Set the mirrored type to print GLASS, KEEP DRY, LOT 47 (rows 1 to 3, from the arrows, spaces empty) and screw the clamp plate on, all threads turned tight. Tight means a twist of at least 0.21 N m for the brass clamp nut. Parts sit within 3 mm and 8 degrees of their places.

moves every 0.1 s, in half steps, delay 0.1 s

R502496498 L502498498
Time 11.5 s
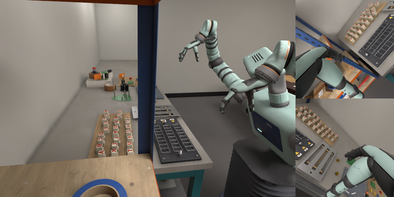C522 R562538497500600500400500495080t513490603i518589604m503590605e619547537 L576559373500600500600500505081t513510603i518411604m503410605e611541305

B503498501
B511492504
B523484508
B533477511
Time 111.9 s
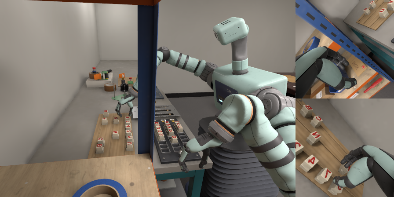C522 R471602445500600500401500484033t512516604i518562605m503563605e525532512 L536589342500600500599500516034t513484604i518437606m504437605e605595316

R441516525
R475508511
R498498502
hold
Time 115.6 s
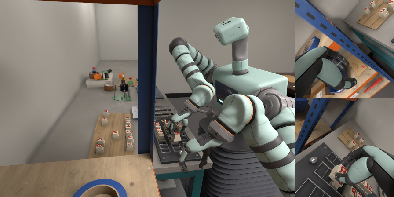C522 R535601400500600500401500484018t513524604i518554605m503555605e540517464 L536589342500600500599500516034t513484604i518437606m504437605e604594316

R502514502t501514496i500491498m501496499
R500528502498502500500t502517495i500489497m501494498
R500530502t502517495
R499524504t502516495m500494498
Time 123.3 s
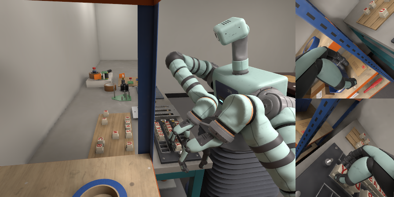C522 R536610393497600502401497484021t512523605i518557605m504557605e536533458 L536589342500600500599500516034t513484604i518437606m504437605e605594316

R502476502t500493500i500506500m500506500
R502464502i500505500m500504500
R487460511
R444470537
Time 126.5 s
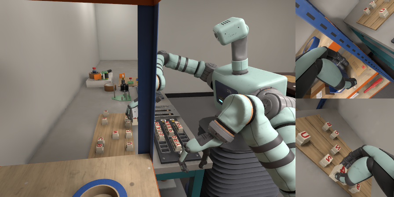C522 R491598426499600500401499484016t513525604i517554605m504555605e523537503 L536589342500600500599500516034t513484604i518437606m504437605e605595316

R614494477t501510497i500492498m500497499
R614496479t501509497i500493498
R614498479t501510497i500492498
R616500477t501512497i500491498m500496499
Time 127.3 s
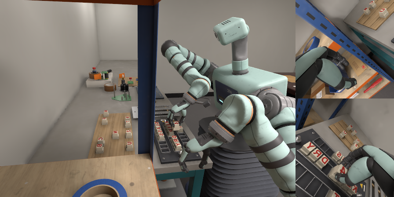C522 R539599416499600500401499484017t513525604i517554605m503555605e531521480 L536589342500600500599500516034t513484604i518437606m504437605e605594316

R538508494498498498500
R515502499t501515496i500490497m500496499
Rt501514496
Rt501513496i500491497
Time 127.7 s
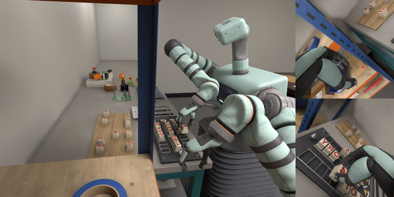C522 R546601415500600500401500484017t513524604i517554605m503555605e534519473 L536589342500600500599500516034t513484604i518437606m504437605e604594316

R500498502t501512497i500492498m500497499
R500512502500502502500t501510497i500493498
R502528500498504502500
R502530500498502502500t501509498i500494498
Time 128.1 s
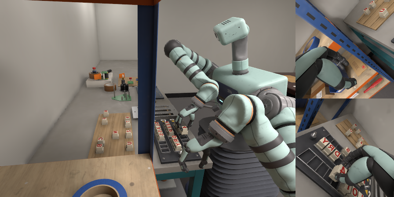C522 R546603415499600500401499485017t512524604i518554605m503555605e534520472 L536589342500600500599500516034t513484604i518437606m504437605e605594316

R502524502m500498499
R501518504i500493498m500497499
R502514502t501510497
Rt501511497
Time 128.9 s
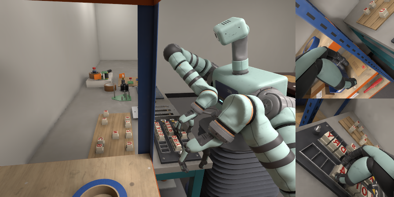C522 R546610415499600499401499485018t513524604i518554605m503555605e533525469 L536589342500600500599500516034t513484604i518437606m504437605e605594316

Rt500503500i500498500m500499500
Rt500499500i500501500m500501500
R502494502t500499500m500501500
R502486502t500498500i500502500m500502500
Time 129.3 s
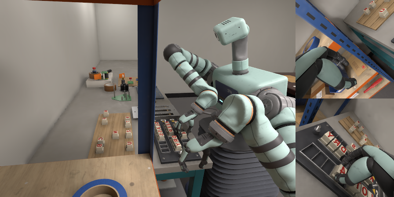C522 R546610415499600499401499485020t512523605i518555606m503556605e533525468 L536589342500600500599500516034t513484604i518437606m504437605e605594316

R502478500t500498500i500502500m500503500
R502468500t500494500i500506500m500506500
R495460505i500506500
R454468520
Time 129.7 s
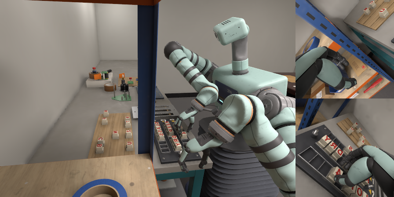C522 R545605414499600499401499485027t512519605i518559606m503560605e534522470 L536589342500600500599500516034t513484604i518437606m504437605e605594316

R412482535e460524587
R394492543e456536601
R389496546e466538593
R391496545502500500500e476540589
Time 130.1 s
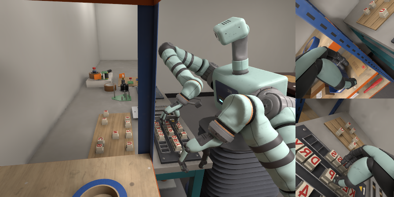C522 R526602422500600499401500485033t512516605i518562606m503562605e528524486 L536589342500600500599500516034t513484604i518437606m504437605e604595316

R394496543e485536576
R394498541
R392496541500498502500
R392498543
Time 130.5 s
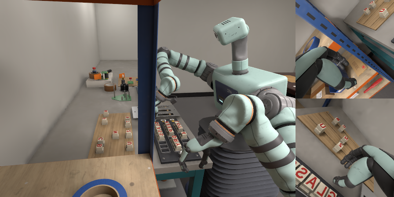C522 R502601430500600500401500485033t512516605i518562606m503562605e524532504 L536589342500600500599500516034t513484604i518437606m504437605e605595316

R394504543
R410512537500500500500
R430518529
R460512515
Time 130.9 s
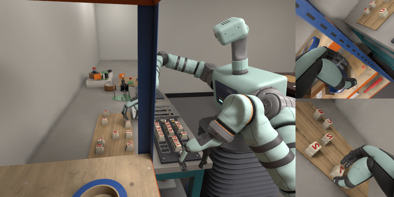C522 R480604439501600500401501484033t512516605i518562606m503562605e523539512 L536589342500600500599500516034t513484604i518437606m504437605e605595316

R488502506
hold
hold
hold
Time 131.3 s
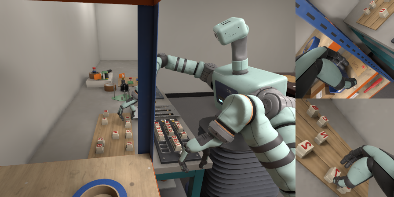C522 R477605440500600500401500484033t512516605i518562606m503562605e523541513 L536589342500600500599500516034t513484604i518437606m504437605e605595316

hold
R502496500
R502496498
hold
hold
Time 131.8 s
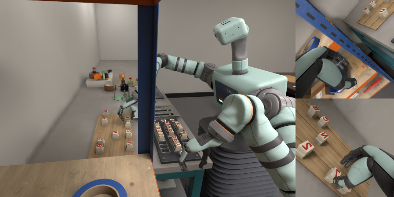C522 R477605440500600500401500484033t512516605i518562606m503562605e523541513 L536589342500600500599500516034t513484604i518437606m504437605e605595316

hold
R503512503t500506500i500494500m500495500
R505528505
R503526505i500494500
R502516502t500505500i500496500m500495500
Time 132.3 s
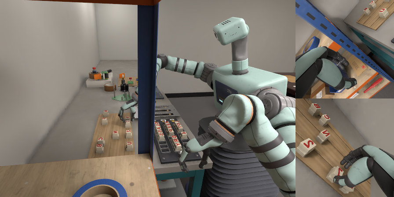C522 R477608440500600500401500484026t512520605i518558606m503559605e522543513 L536589342500600500599500516034t513484604i518437606m504437605e605595316

Rt501509498i499493498m500497499
R504496501t500501500i500498500m500498500
R504482501t501507498i500494498m500498499
R502466502t502518494i500487496m501494498
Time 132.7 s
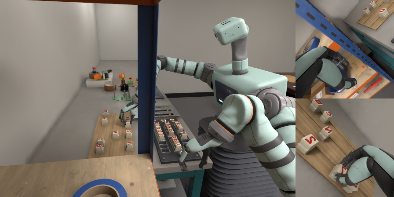C522 R477611440500600500401500484019t512524604i518555605m503556605e522545513 L536589342500600500599500516034t513484604i518437606m504437605e605595316

R502452502t503527489i499481493m501491497
R508446500t503524491i499484494m501492497
R545454482t502521492i499485495e507464489
R585468462t502519494i499487496m500494498
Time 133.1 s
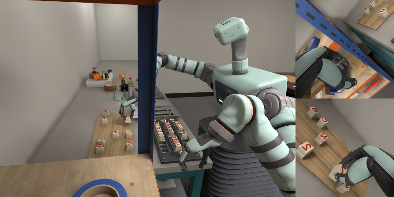C522 R478602440500600500401500484016t512525604i518553605m504555605e523540514 L536589342500600500599500516034t513484604i518437606m504437605e605595316

R608482451t502516495i499489496m500495498
R616490449t502513496i499491497m500496499
R619496447t501509497i499493498m500497499
R619498447t501507498i499495498m500498499
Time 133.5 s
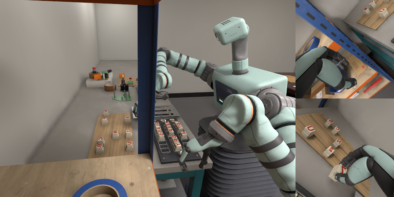C522 R499598430500600500401500484017t512525604i518554605m504555605e524531506 L536589342500600500599500516034t513484604i518437606m504437605e605595316

R619498447t501506499i499495499
R619498447t501509498i500494498
R618500449t502515496i500491497m500496499
R614502450i500490497
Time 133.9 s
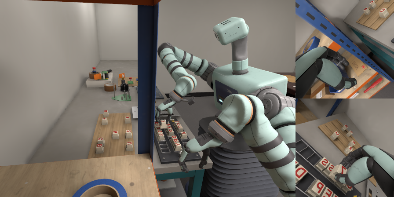C522 R524598418500600500401500484018t512524604i518554605m504555605e528524487 L536589342500600500599500516034t513484604i518437606m504437605e605595316

R598508459
R575514470t502514496
R540510485t502513496i499491497
Rt502511497i499492498
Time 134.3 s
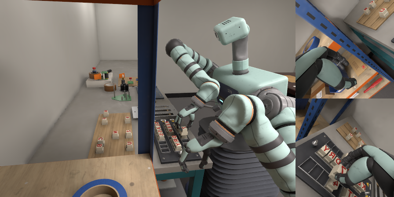C522 R546600409500600500401500484017t513524604i518554605m504555605e537519468 L536589342500600500599500516034t513484604i518437606m504437605e605594316

hold
Rt501510497i500493498m500497499
hold
Rt500509498
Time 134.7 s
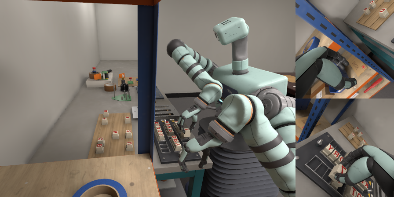C522 R547601408500600500401500484017t513524604i518554605m504555605e537519467 L536589342500600500599500516034t513484604i518437606m504437605e604594316

R502506502t501508498i499494498
R501522504497500503500t501509498
R501530504
R502526502
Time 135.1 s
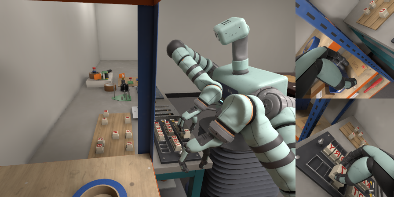C522 R547603408499600499401499484018t513524604i518554605m504555605e537520466 L536589342500600500599500516034t513484604i518437606m504437605e605595316

R502520502t501510497i500493498
R502516502
R502510502
R502504502t501511497
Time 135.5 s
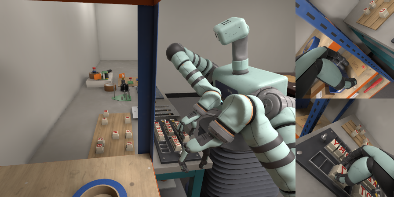C522 R547609408499600499401499484018t513524604i518554605m504555605e536524464 L536589342500600500599500516034t513484604i518437606m504437605e605595316

Rt501512497i499492498m500496499
Rt501513497i499491498
hold
Rt501512497
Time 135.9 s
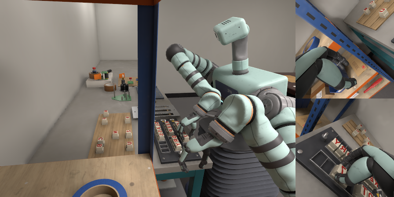C522 R547610408499600499401499484017t513524604i518554605m504555605e536524463 L536589342500600500599500516034t513484604i518437606m504437605e605594316

Rt501509498i500493498m500497499
R502496502t501507498i500495498m500498499
Rt500505499i500496499
Rt500504499i500497499m500499499
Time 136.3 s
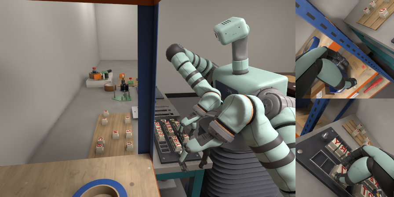C522 R547610408499600499401499484018t513524605i518554606m504555605e536524463 L536589342500600500599500516034t513484604i518437606m504437605e605595316

Rt500503499i500498499
hold
Rm500499500
R502498502t500501500i500499500m500500501
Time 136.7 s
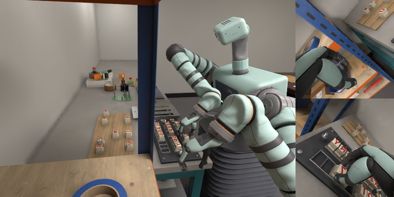C522 R547610408499600499401499484019t513523604i518554605m504555605e536524464 L536589342500600500599500516034t513484604i518437606m504437605e605595316

R502500502t500500501i500501500m500501500
R502498502t500499500m500501500
R502492502t500498500i500502500m500502499
R502486502t500497500i500503501m500503500
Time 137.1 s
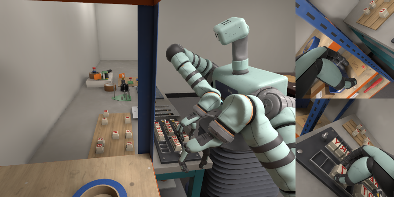C522 R547610409499600499401499484021t512522605i518555605m504556605e536525463 L536589342500600500599500516034t513484604i518437606m504437605e605595316

R502480502t500494500i500507500m500506500
R502468502t500490500i500511500m500511501
R502458502t500486499i500515499m500515500
R502454502t500483500i500517500m500518500
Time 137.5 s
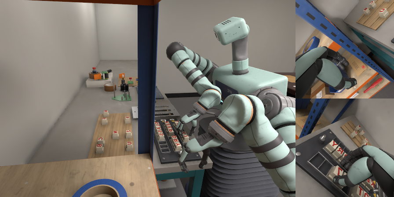C522 R547606409499600499401499484032t512517605i518562606m503562605e537522465 L536589342500600500599500516034t513484604i518437606m504437605e605595316

R502456502t500481500i500518500m500519500e502482517
R502470502t500485500i500513500e500494510
Ri500508499
hold
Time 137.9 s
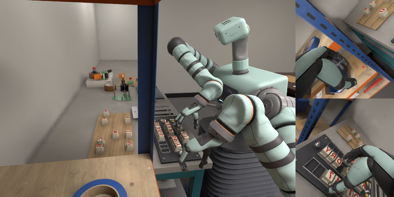C522 R547598409499600499401498484074t512496605i518583606m503583606e538517468 L536589342500600500599500516034t513484604i518437606m504437605e605595316

hold
B499500500
B491500500
B476501501
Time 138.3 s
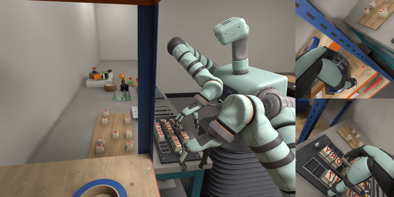C522 R547598409499600499401499484079t512493604i518585605m503585606e538517468 L536589342500600500599500516034t513484604i518437606m504437605e605595316

R510494502 B461502502
B453502502
B454501502
B463501502
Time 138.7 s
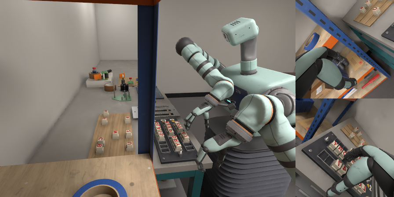C522 R562597410499600499401499484079t512493604i518585605m503585606e553516469 L552588343500600500599500516034t513484604i518437606m504437605e621594317

B478501501
R485504501
hold
hold
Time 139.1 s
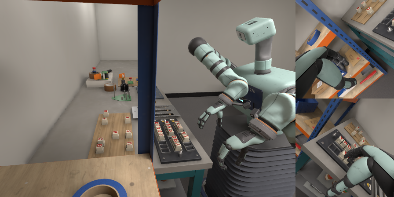C522 R573597411498600499401498483079t512493604i518585605m503585606e563517471 L563588345500600500599500517034t513484604i518437606m504437605e631595319

hold
hold
hold
hold
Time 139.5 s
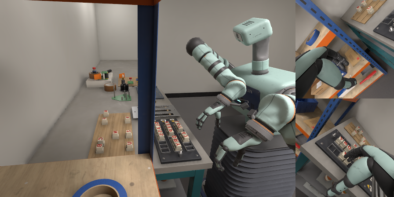C522 R572598411499600499401499483079t512493604i518585605m503585606e563517471 L562589344500600500599500517034t513484604i518437606m504437605e631594319

hold
hold
hold
R484498535500484500500
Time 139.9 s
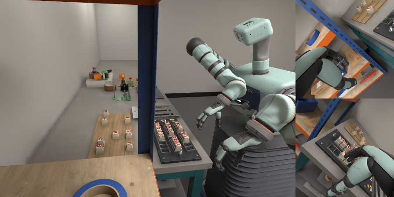C522 R572598411499600499401499483079t512493604i518585605m503585606e563517471 L562589344500600500599500517034t513484604i518437606m504437605e631595319

R462498567500468500500
R450500583500462502500
R450500583500462502500
R453500578500462500500
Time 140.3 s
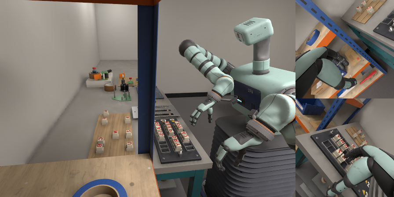C522 R565598422499600499406498465079t512493604i518585605m503585606e554521490 L562589344500600500599500517034t513484604i518437606m504437605e631595319

R454500576500462500500
R453498578500464502500
R453498580500464502500
R453500580502462500500
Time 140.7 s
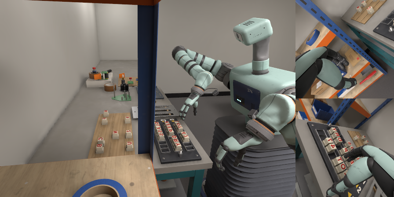C522 R554598439499600497420498440079t512493604i518585605m503585606e552532523 L562589344500600501599500517034t513484604i518437606m504437605e631595319

R451500579502462500500
R451500579500462500500
R453500580500460502500
R453500578500460502500
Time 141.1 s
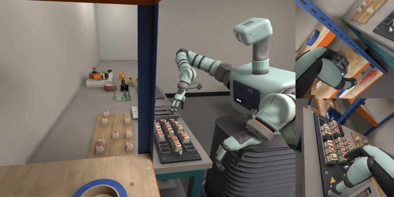C522 R543599456500600497440498420079t512493604i518585605m503585606e564537548 L562589344500600500599500517034t513484604i518437606m504437605e631595319

R452498577500462502500
R452498577502462502500
R454498576502460502500
R454500576500460502500
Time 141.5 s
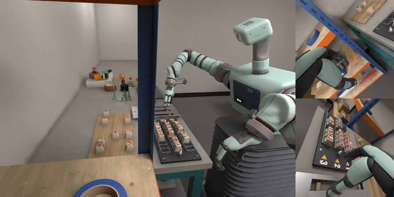C522 R532599473500600497466497406079t512493604i518585605m503585606e574539559 L562589344500600500599500517034t513484604i518437606m504437605e631595319

R454504576500460500500
R457516572502462500500
R460528567500462502500
R467542554500464502500
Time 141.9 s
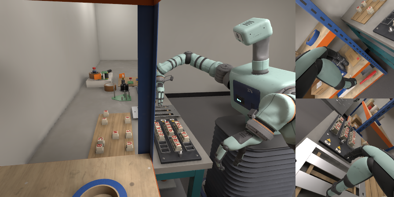C522 R522601490500600496494496400080t512493604i518585605m503585606e575544561 L562588345500600500599500517034t513484604i518437606m504437605e631595319

R477548540502470500500
R489530522502482500500
R499508506
hold
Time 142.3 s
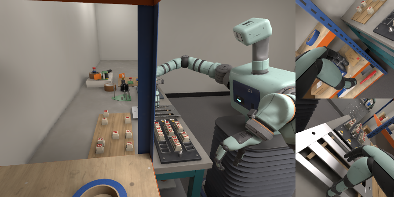C522 R516610499501600496516496401080t512493604i518585605m503585606e570550558 L562589345500600500599500517034t513484604i518437606m504437605e631595319

hold
hold
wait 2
R502496498
hold
